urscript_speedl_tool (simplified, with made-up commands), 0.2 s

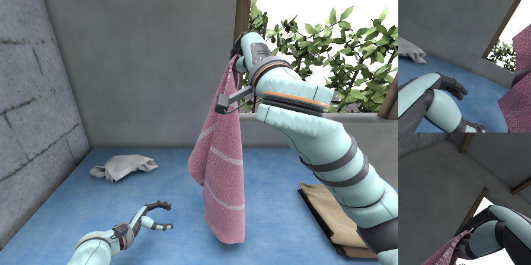R 76 49 424, -18 33 93, 3 -94 34, 0, tips 14 33 104, 18 42 103, 3 39 106. L -91 479 385, 94 28 20, 21 0 -98, 56, tips 13 -5 105, 18 -74 105, 4 -74 105. Base. Head 0 20. Camera 1394, 0 46 89, 100 0 0

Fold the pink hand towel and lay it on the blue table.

right: speedl(in_tool([0.000, 0.000, 0.000, 0.00, 0.00, 0.00]), a=5)
right: rq_move(255)
right: set_thumb([0.000, 0.000, 0.000])
right: set_index([0.000, 0.000, 0.000])
right: set_middle([0.000, 0.000, 0.000])
left: speedl(in_tool([0.000, 0.000, 0.000, 0.00, 0.00, 0.00]), a=5)
left: rq_move(76)
left: set_thumb([0.000, 0.000, 0.000])
left: set_index([0.000, 0.000, 0.000])
left: set_middle([0.000, 0.000, 0.000])
set_base([0.000, 0.000, 0.00])
set_head([0.00, 0.00])
